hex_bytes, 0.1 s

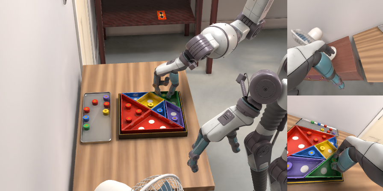R 69 1092 1446, -9 99 -13, -95 -5 30, 8, tips 21 38 153, 24 77 155, 8 55 83. L 189 885 875, 0 100 0, 91 0 40, 119, tips 21 13 152, 30 -130 154, 6 -130 154. Base. Camera 1132, -1 61 79, 100 1 0

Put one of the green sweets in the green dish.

800800800800800800EFF7FA7E58067FF81A806800800800800800800800800800000800800800800800800800800800800800800
